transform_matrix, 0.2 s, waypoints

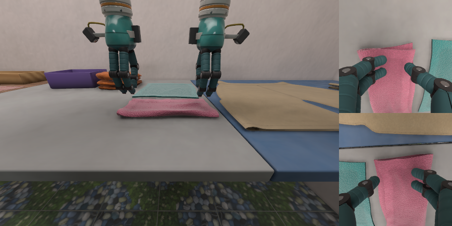R 506 -90 63, 10 0 -100, -100 0 -10, 52, tips 0 -35 146, 12 34 147, -12 34 147. L 504 108 66, 10 0 -99, 99 -8 10, 29, tips 0 23 146, 12 -22 146, -12 -22 146. Base. Head 0 26. Camera 187 0 134, 90 0 -43, 0 -100 0
right matrix: -0.005 -0.995 0.099 0.506 -1.000 0.005 0.003 -0.090 -0.003 -0.099 -0.995 0.063; gripper: 0.052; thumb: 0.000 -0.035 0.146; index: 0.012 0.034 0.147; middle: -0.012 0.034 0.147
left matrix: 0.081 0.992 0.100 0.504 0.997 -0.082 -0.001 0.108 0.008 0.100 -0.995 0.066; gripper: 0.029; thumb: 0.000 0.023 0.146; index: 0.012 -0.022 0.146; middle: -0.012 -0.022 0.146
base: 0.000 0.000 0.000
head: 0.002 0.449

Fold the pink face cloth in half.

right matrix: -0.005 -0.996 0.091 0.505 -1.000 0.005 0.003 -0.095 -0.004 -0.091 -0.996 0.076; thumb: 0.000 -0.036 0.145; index: 0.012 0.034 0.146; middle: -0.012 0.034 0.146
left matrix: 0.202 0.975 0.091 0.504 0.979 -0.203 -0.004 0.108 0.015 0.090 -0.996 0.073; gripper: 0.030; thumb: 0.000 0.024 0.146; index: 0.012 -0.023 0.146; middle: -0.012 -0.023 0.147
